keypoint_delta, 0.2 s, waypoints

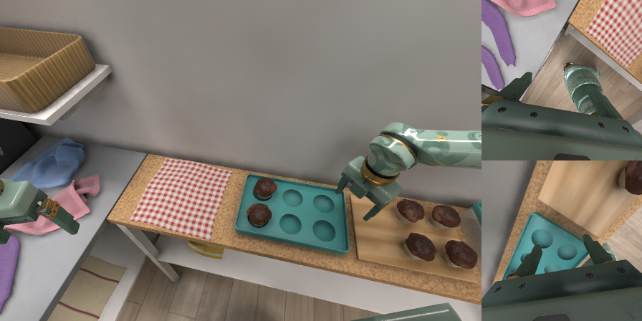R 292 518 294, -1 100 0, 55 1 -84, 80. L -369 397 165, 0 100 0, 99 0 15, 110. Base. Head -8 50. Camera 623, 0 77 64, 100 0 0

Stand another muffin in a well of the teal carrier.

R551500500502501501502500501 L500500500500500500500500500 B500500500
